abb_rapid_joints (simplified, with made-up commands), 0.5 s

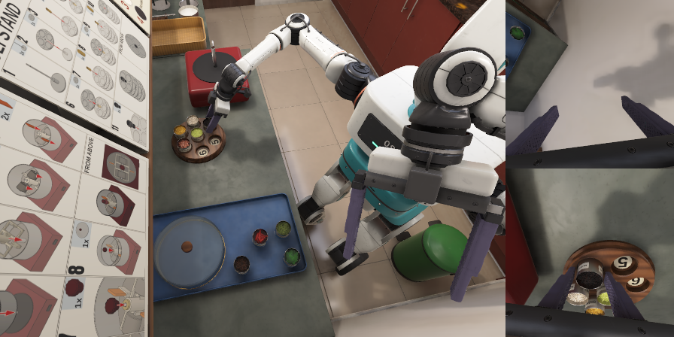R joints 98 96 -106 110 -111 64 -136, 428 -545 47, 38 -18 -91, 42 91 0, 60. L joints 161 12 -119 81 -63 111 -112, 427 190 487, 37 54 -76, -47 81 35, 128. Torso joints 326. Base. Camera 649 134 884, -27 -42 -86, -86 52 2
T_ROB_R: MoveAbsJ [97.9,96.1,-106.4,109.8,-111.1,63.5,-135.6], v10, fine, tool0;
T_ROB_R: g_MoveTo 59.9;
T_ROB_L: MoveAbsJ [160.8,11.9,-118.8,81.1,-63.3,110.7,-111.6], v10, fine, tool0;
T_ROB_L: g_MoveTo 128.0;
Set_torso [326.5];
Set_base [0.0,0.0,0.0];

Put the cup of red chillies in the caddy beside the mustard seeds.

T_ROB_R: MoveAbsJ [99.0,96.4,-103.7,110.7,-109.6,67.1,-136.6], v40, fine, tool0;
Set_base [-0.1,0.0,0.0];
